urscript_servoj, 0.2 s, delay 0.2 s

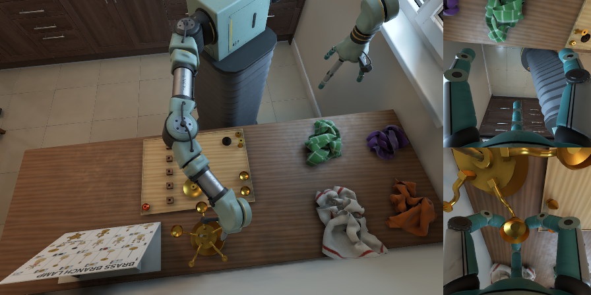R joints 91 46 -112 48 -104 90 41, 584 -504 157, -2 -5 -100, -39 92 -4, 36, tips 0 -30 132, 20 11 132, -22 11 132. L joints 110 29 -88 100 -113 121 -59, 472 113 396, 0 0 -100, 0 -100 0, 142, tips 0 82 147, 71 -41 147, -71 -41 147. Torso joints 467. Base. Camera 623 -553 1010, -31 25 -92, 66 75 -2
servoj([1.5796, 0.8095, -1.9484, 0.8437, -1.8230, 1.5631, 0.7173]) # right
rq_move(191) # right
set_thumb([0.000, -0.030, 0.132]) # right
set_index([0.020, 0.011, 0.132]) # right
set_middle([-0.022, 0.011, 0.132]) # right
servoj([1.9175, 0.5028, -1.5426, 1.7373, -1.9648, 2.1144, -1.0332]) # left
rq_move(0) # left
set_thumb([0.000, 0.082, 0.147]) # left
set_index([0.071, -0.041, 0.147]) # left
set_middle([-0.071, -0.041, 0.147]) # left
set_torso([0.467])
set_base([0.000, 0.000, 0.0000])

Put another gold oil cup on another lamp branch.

servoj([1.6177, 0.9281, -1.9591, 1.0816, -1.8736, 1.5395, 0.8492]) # right
rq_move(221) # right
set_thumb([0.000, -0.026, 0.130]) # right
set_index([0.016, 0.010, 0.130]) # right
set_middle([-0.018, 0.007, 0.130]) # right
servoj([1.9176, 0.5028, -1.5424, 1.7381, -1.9648, 2.1146, -1.0325]) # left
set_base([0.000, 0.000, 0.0001])
